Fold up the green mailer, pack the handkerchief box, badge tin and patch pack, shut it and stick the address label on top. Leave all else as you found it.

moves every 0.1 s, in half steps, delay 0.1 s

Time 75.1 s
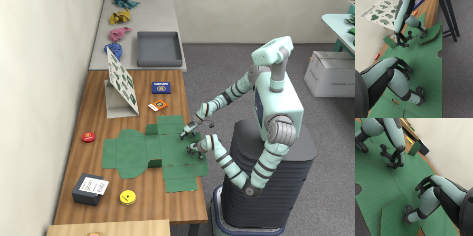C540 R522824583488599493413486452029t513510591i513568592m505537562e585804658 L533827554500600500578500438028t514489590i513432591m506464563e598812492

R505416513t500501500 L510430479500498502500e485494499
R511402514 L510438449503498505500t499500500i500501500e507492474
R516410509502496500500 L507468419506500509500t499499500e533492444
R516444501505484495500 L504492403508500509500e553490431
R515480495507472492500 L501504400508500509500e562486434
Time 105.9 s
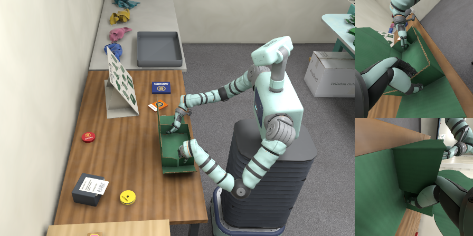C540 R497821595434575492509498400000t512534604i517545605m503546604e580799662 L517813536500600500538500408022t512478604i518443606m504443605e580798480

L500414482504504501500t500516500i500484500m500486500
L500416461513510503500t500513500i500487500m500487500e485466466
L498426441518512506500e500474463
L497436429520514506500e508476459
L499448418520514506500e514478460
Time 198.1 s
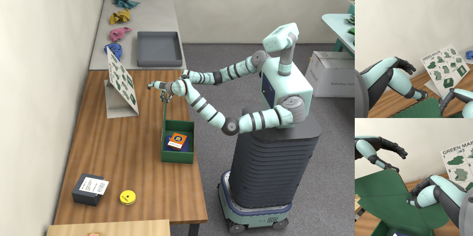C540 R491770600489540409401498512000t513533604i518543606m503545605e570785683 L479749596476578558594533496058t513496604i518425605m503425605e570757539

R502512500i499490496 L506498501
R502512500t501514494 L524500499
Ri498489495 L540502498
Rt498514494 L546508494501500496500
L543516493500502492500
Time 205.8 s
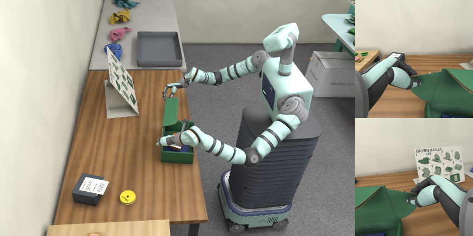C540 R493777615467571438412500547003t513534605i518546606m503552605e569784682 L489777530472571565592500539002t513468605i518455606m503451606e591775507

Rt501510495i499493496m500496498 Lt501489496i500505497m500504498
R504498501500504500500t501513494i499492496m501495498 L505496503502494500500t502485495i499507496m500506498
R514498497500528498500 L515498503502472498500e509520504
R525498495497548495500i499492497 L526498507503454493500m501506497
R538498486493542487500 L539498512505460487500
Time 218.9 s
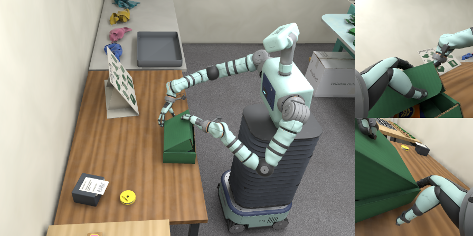C540 R496812604524593472425500434081t513489603i518589604m503590605e561771677 L523794586453561564580560502054t514494604i518428605m504426605e619807520

L510532500
L510516500500500482500
L506502501501500459500t499498500m500502500
R500498500 L504496501502500451500t501493500i500504500
L506500501500500451500t501492500m500503500
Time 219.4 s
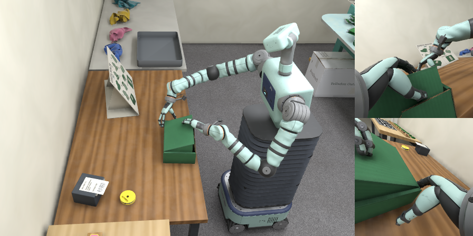C540 R496812604524593472425500434081t513489603i518590604m503590605e561771677 L525799586468570564592540502053t512493604i518429605m504426605e617805519

L509508502499500459500t501500500i500499500m499502500
L509514502500500471500m499503500
L509522502499500484500
L508524500m499505500
L506516501500500498500
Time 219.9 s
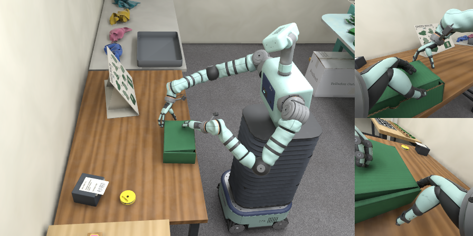C540 R496812604524593472425500434081t513489603i518590604m503590605e561771677 L527803586485575564598518502053t512492604i518428605m504425605e613803518

hold
Lm500505500
hold
hold
R499490513500502498500 L482474481497500503500m499505500
R496484528500504498500 L461452461490498508500
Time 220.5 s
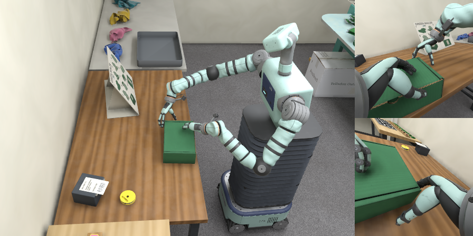C540 R496811605525593472424501435081t513489603i518590604m503590605e561771678 L526803585484576563598519502051t512493604i518428605m503430605e612802517

R493490534502508498500 L448456448481496516500m500499500
R492498539502508498500 L440468439472496522500
R496498540500502500500 L438470438466500524500m500497500
R501496541500498502500 L438470440466506522500m500498500
R504500538501494504500 L441484443471508518500
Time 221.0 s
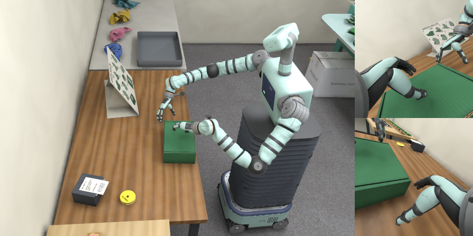C540 R494810617524593472422501437081t513489603i518590604m503590605e562771684 L507794566469586540593537493052t513493604i518428605m503428605e602791510

R503504532499492504500 L449500452478506513500
R504504518 L471504469487504507500
hold
L502498500
hold
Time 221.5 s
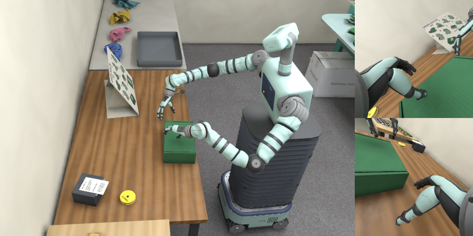C540 R494812620524593472424500435081t513489603i518590604m503590605e563772687 L501795561466588534591540487052t513493604i518428605m503428605e599786508

hold
B505503501
B514509503
B523516505
R494502493502500500500 B531522507
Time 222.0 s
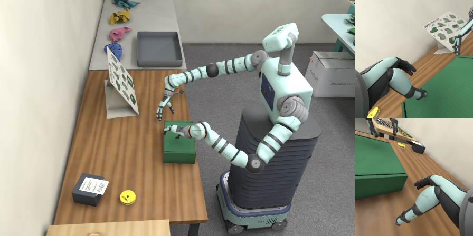C540 R488811613524593472425499434081t513489603i518590604m503590605e557772681 L496795554465588533591540488052t513493604i518428605m503428605e595786503

R496500493 B539527509
L501498496 B546532511
B550535512
B552536512
B553537512
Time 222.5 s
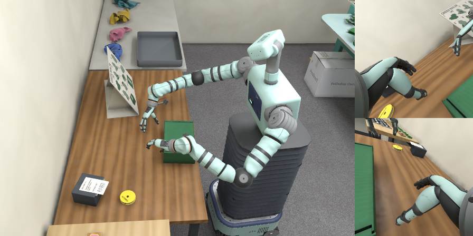C540 R464812583525593474428500431081t513489603i518590604m503590605e532772656 L474795525464588532591540492052t513493604i518428605m503428605e577787480

B552537512
B550535512
B546531511
B540527509
B532522507
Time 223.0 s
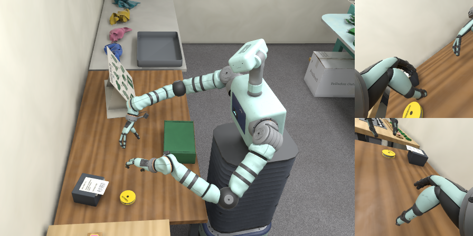C540 R444812556526593475431500428081t513489603i518590604m503590605e507772630 L456795498463588531591540496052t513493604i518428605m503428605e559787455

B523517506
B514510504
hold
hold
hold
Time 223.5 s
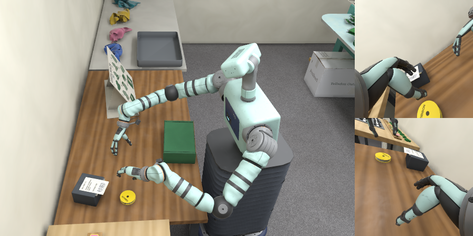C540 R439811549526593475432500427081t513489603i518590604m503590605e500772623 L452795491462588530591541496052t513493604i518428605m503428605e555787448

hold
hold
hold
hold
hold
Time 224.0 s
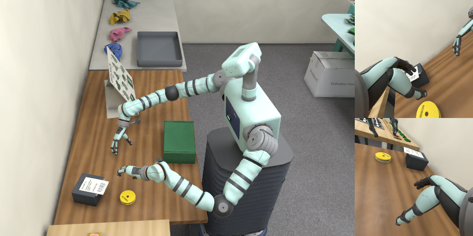C540 R438812549526593475432500427081t513489603i518590604m503590605e500772622 L452795491463588531591540497052t513493604i518428605m503428605e555787449

hold
hold
L481490479491504504500t500497500i500503500m500503500
L458484458481508508500t500491500i500509500m500509500
L451486443476506513500t500497500i500501500m500501500
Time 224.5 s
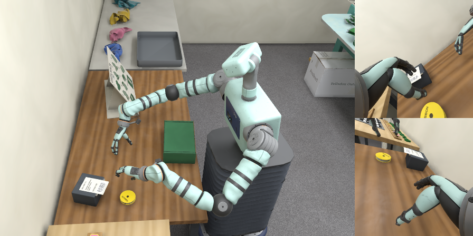C540 R438812549526593475432500427081t513489603i518590604m503590605e500772622 L446793485460588524589543489043t513489605i518433606m503433605e552783447

L452492437475502516500t501488499i500507499m500504499
L456498436477498515500t500498500i500503500m500504500
L464502444482496512500t500496500i500505500
L481502467i500503500m500505500
L494498491t500491499i500506499m500502499
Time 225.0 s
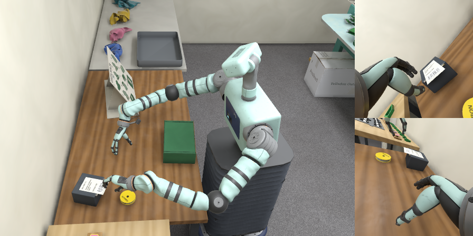C540 R438812549526593475432500427081t513489603i518590604m503590605e500772623 L436794471452587510585549483032t513483604i518438605m503438605e548777447

Lt500499500i500502500m500502500
Lt500494499i500504500m500503500
Lt500503501i500498501m500500501
hold
L504496501500500502500i500498500m500499500
Lt500502500
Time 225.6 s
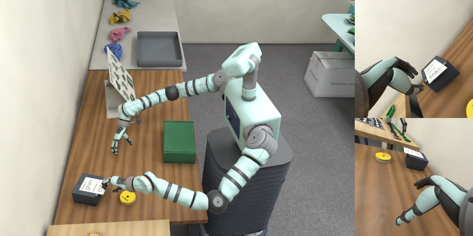C540 R438812549526593475432500427081t513489603i518590604m503590605e500772623 L436794471451587510585550483029t513481605i518439606m503439606e548777447

hold
hold
hold
L490522522503500512500t500498500i500502500m500502500
L479546543505500525500t500495499m500501500
L474552549504500528500t500498500m500502500
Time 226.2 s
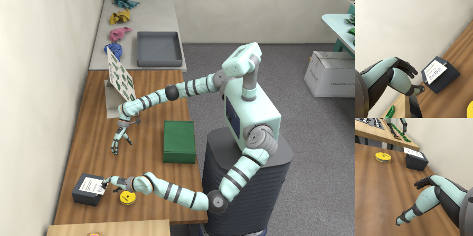C540 R439812549526593475432500427081t513489603i518590604m503590605e500772623 L433799476443581512580558484028t513481605i518440605m503440605e548783452

L471546545503500526500t500495499i500502499
L469534535504500520500t500501500i500501500
L472522520503500512500t500501500
L484508510
Li500499500
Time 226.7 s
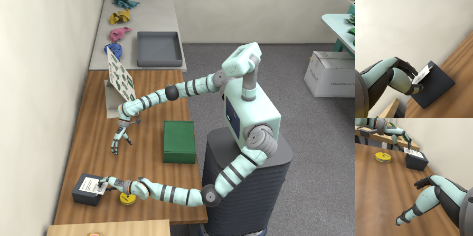C540 R438812549526593475432500427081t513489603i518590604m503590605e500772623 L424808483432572514570570486025t513480604i518442605m503441605e543784461

hold
Lt500498500i500502500m500503500
Lt500496500i500504500m500505500
Li500504500m500505500
Lt500496500i500505500m500505500
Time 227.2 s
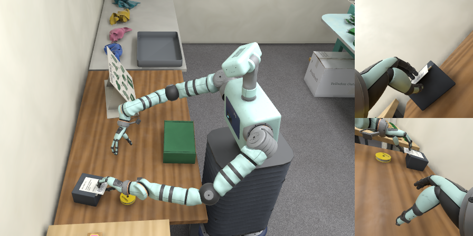C540 R438812549526593475432500427081t513489603i518590604m503590605e500772623 L424808483432572514570569486018t513477604i518445605m503446605e542784461

Lt500497500i500504500m500505500
Lt500497500i500505500m500505500
Lt500497500i500505500m500505500
Lt500496500i500505500m500501500
Lt500496500i500505500m500500499
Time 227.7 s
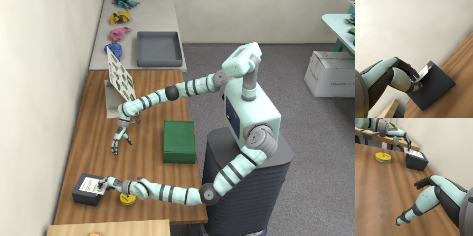C540 R439812549526593475432500427081t513489603i518590604m503590605e500772623 L425808483432572514570570486010t513474605i518451606m503449606e542784461

Lt500495500i500505500
Lt500497499i500502499m500503499
Lt500493498i499505498m500504500
Lm500504499
hold
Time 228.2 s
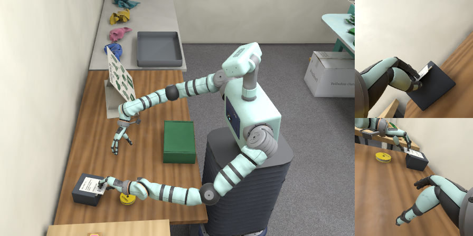C540 R439811549526593475432500427081t513489603i518590604m503590605e500772622 L425807483432572514570570486006t513471604i517453605m503451605e543784461

hold
L508488500500500502500
L514472499501500504500
L516458499501500506500t501497499i500506498m500503500
L520442498501498506500t501496499i500506498m500503500
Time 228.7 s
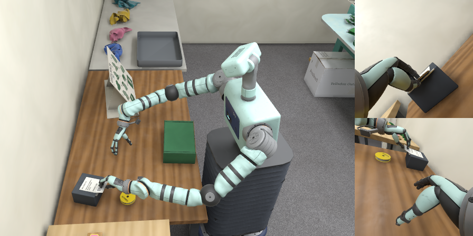C540 R438812549526593475432500427081t513489603i518590604m503590605e500772623 L426801483430570514568572486000t513467603i517456604m503454604e545787460

L516428499501500506500t501495498
L510420500501500506500t501493498i500504499m501503499
L504414499501500504500t501492497i500505498
L502418500t501491497i499506498m500503499
L502448502i499507497
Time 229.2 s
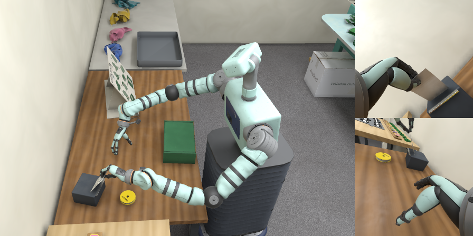C540 R438812549526593475432500427081t513489603i518590604m503590605e500772622 L428781482427567515566574487000t513466603i517457605m504455605e545785458

L502480502500500502500
Lt501491497m500503498
hold
R506490499500498502500 L507496505
R516454490509484512500 L524490517501502504500i500507497
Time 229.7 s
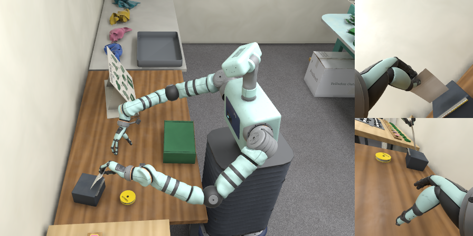C540 R439811549526593475432500427081t513489603i518590604m503590605e500772623 L428780483427567515566574487000t513465603i517457604m503456604e545785458

R529418482517470523500 L542484532502502510500
R535414470518466529500 L550490541503500512500
R531428465516468527500 L546496541502498510500
R518456478510480516500 L526500525
R505484493 L508498509500500502500
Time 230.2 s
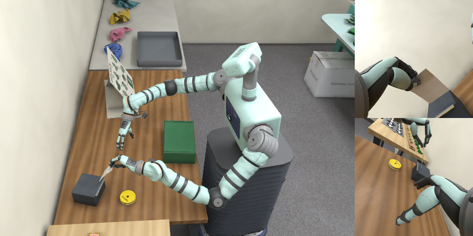C540 R445793543508599494453498412081t513489603i518590604m503590605e497762622 L438778492422561516560579488000t513465603i518457604m503456604e552796465

L500498502
R502498500
hold
hold
R504496499 L504496499
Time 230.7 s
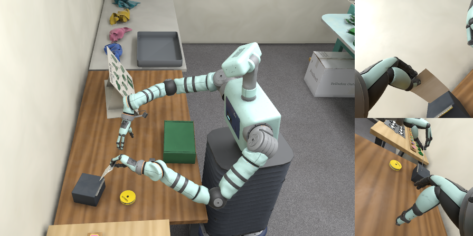C540 R445793543509599494454498411081t513489603i518590604m503590605e496762622 L438778492422561516560579488000t513465603i518457604m503456604e552796465

R504496499 L504496499
hold
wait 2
B496496502
B490490504
B483483507
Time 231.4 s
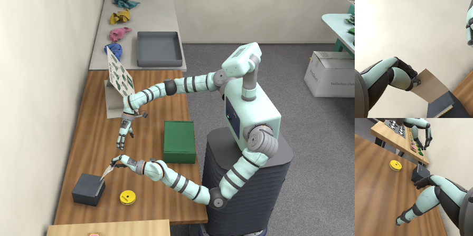C540 R445794542509599494454499411081t513489603i518590604m503590605e498762624 L439779491422561516560579489000t513465603i518457604m503456604e555796467

B476477510
B469471513
B464465516
B460460518
B456457519
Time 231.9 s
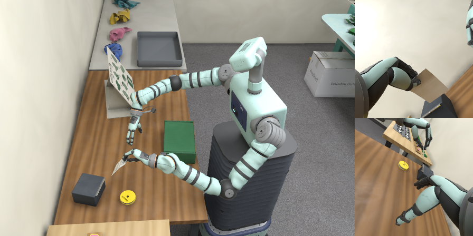C540 R459793554509599494458498409081t513489603i518590604m503590605e507762639 L454778503421561512560580491000t513465603i518457604m503456604e572797485

B453455519
B453453520
B453453521
B453454520
B455456519
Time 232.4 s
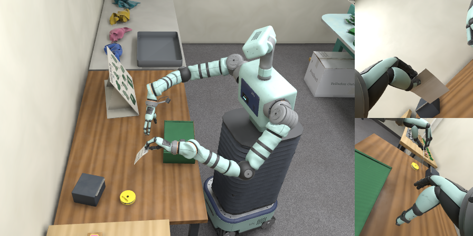C540 R478793575509599495465498406081t513489603i518590604m503590605e520762663 L477778524421561505561579496000t513465603i518457604m503456604e596796515

B458459518
B462463517
B467468514
B473474511
B479480509
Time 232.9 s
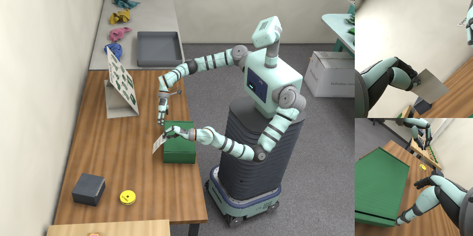C540 R493793594510599495472498404081t513489603i518590604m503590605e528762681 L496778543420561500561580500000t513465603i518457604m503456604e613796538

B486486506
B494493503
hold
hold
hold
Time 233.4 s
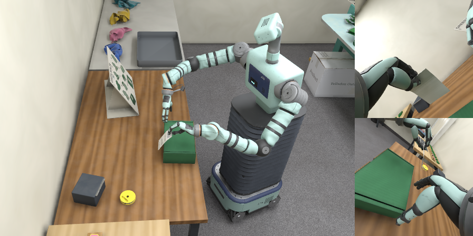C540 R495794597510599495473498404081t513489603i518590604m503590605e529762685 L499778545421561499561579501000t513465603i518457604m503456604e616796543

hold
hold
hold
hold
hold
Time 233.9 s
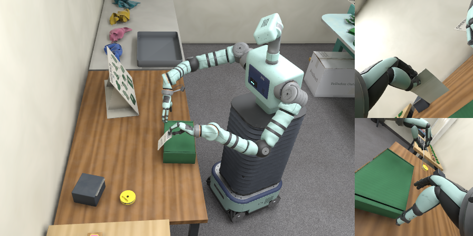C540 R495793597510599495473498404081t513489603i518590604m503590605e529762685 L499778546421561499561579501000t513465603i518457604m503456604e616796543

hold
R506484501503496503500t500504501i500499500m500499500 L517490523499502504500
R512474499504490507500t500512501i500493501m500493500 L535488548500504510500
R515468495504490507500t500517501i500488501m500488500 L544498562501504514500
R514468491504490507500i500486501m500488500 L547508566499502516500
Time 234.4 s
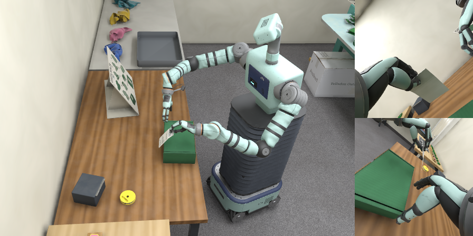C540 R497789596506600498478499402071t513499604i517582605m503583605e528760684 L504778554417556501556583500000t513465603i518457604m503456604e621802548

R514470487502492508500t500512500i500488500m500488500 L549506567499498516500
R513474485501494506500t500511500i500488500m500488500 L549500565501494514500
R512490487501494506500t500506500i500489500m500488500 L547504557500496508500
R509504492501496506500t500505500i500495500m500495500 L541510549
R505506495t500503500i500496500m500495500 L524508528500500502500
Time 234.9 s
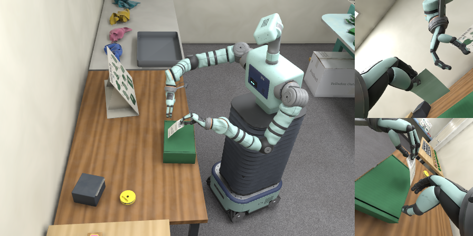C540 R499786593501600500484500401041t513513604i517566605m504567605e528758682 L516779569412547498547588501000t513465603i518457604m503456604e631813567

Rt500503500m500499500 L508500509
Rt500501500m500498500
Rt500502500i500498500
Rt500503500i500497500m500498500
Rt499500500i501500500m500499500
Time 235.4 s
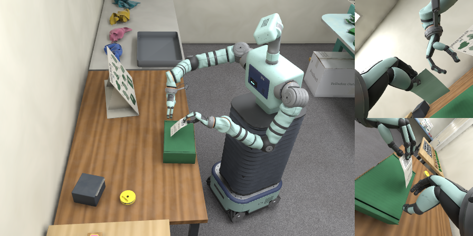C540 R499786592500600500484500401035t513516604i517563605m504564605e528758681 L517780571412547498547588501000t513465603i518457604m503456604e632814569

Rt500499500i500501500 L502498500
L500500500
hold
hold
hold
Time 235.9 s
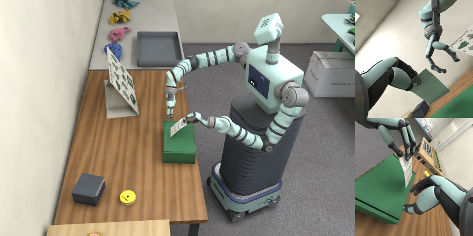C540 R499786592500600500484500401035t513515604i517563605m504563605e528758681 L517780571412547499547588501000t513465603i518457604m503456604e632814569

L504518501
R505500495 L506540501
R509518463 L506548501
R514538430 L508548500
R516546413 L514546499
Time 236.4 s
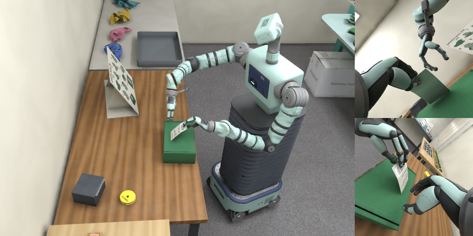C540 R501792582500600500484500401035t513515604i517563605m504563605e529760674 L519792572412547498547588501000t513465603i518457604m503456604e637815570

R515546415 L520546498
R512542442 L520544500
R510538471 L517540503
R504534491 L511524504
R502528500 Lt500493497i499506497m501502499
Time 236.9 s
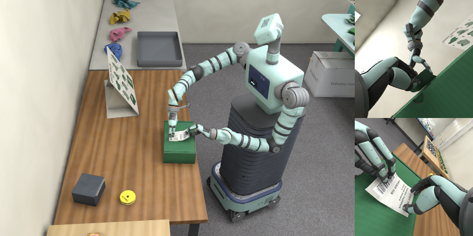C540 R502803571500600500484500401035t513515604i517563605m504563605e534763661 L522802571411546498546589501000t513465603i518457604m503456604e644817571

R502516502 Lt500498499i500502499m500501500
Lt500501500i500499500m500499500
Lt500501500m499498500
Ri501501500 Lt500502500i500498500m500497500
Lt500503500i500497500m500497500
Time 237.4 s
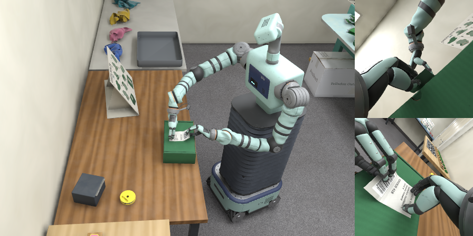C540 R502804571500600499484499401035t513515604i517563605m503563605e535764661 L522802572412547499547588501000t513467603i518456605m503454604e643817571

Lt500507500i500492500m500493500
Lt500509501i500492501m500493501
Rm500501501 Lt500510501i500493501
Lt500508501
Lt500506501
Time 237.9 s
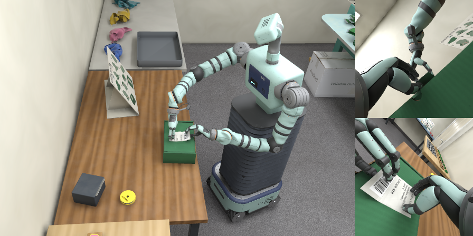C540 R502804571500600499484499401035t513515604i518563605m503563605e535764661 L522802571412547499547588501018t513478604i518447605m503446605e643817571

Li500499500
Rt500501500 L504498501t500506500i500497500m500497500
Ri500501501m500501502 L520496500t500506500
L539492500
L549488502
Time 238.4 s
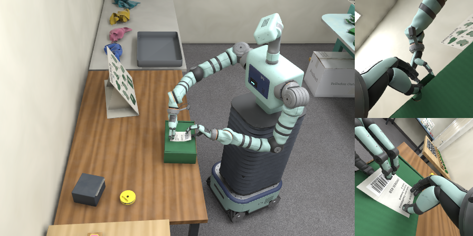C540 R503804571500600499484499401034t513516604i518563606m504562605e535764661 L526801572411547499547589501024t512480604i518444605m503444605e647817571

R500504502 L553486499500500498500t501508500i500497500m500497500
R498494502m500503501 L563478487500500492500t501512500i500491500m500491500
R505484503 L574472474501500487500t501518499i500486500m500486500
R529484500i500500499 L579470469501500485500t500517498i500487500m500487500
R547494502m500500499 L576470465499500486500t500507499i500498500m500498500
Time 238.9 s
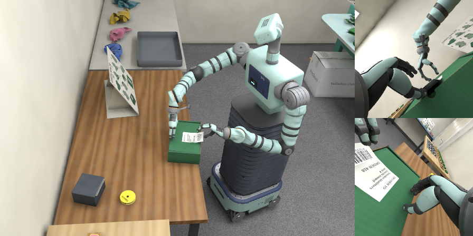C540 R505803571500600500484500401036t513516604i518564606m504565607e534764662 L544796567416554499554584502054t513498604i518431606m503431605e662816565

R536508505t500499500m500499499 L559476451498502490500t500505499i500497500m500497500
R515518503 L539484432t502508499i500493500m500493500
R502514500 L531488424t501514498i500486500m500486500
R500504500 L531488424t501517496i500487500m500483500
R500492502t500501500 L529488424i500487498m501486499
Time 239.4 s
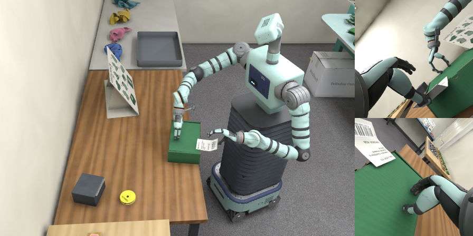C540 R509804571500600500484500401036t513515604i518564605m504563605e534766663 L557792547418557499557582500080t514516601i518416606m503416606e675807545

R505482503 L526488431500498500500t499507497
R525482503 L517490457t499501499i500496499m500497500
R546494505 Lt498498500
R536510505 Lt499496501
R513518503 Lt498494502
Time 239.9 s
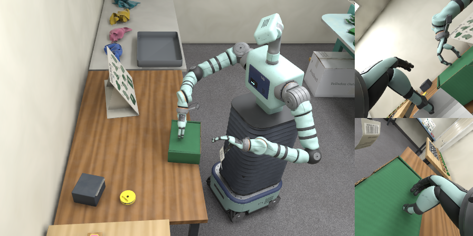C540 R516804571499600500484500401035t513515604i518564605m504563605e534767666 L559791539418557499557582501080t513518600i518411604m503410605e680800538

R502512502 Lt500494502
Lt497494502
R501492504 Lt502494502
R505480503 Lt499494502
R525482503 Lt502496501
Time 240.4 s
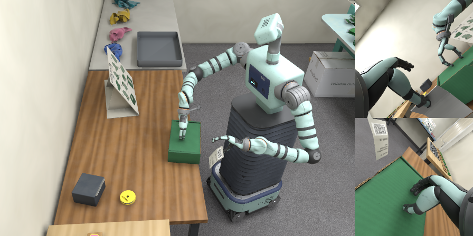C540 R517803571500600500484500401036t513515604i518564605m504564605e534767666 L559791539418558499558582501080t512508603i518411604m503410606e680800538

R546494505 Lt505497501
R535510503 Lt504498501
R515518501 Lt503498500
R502514502
R501502504
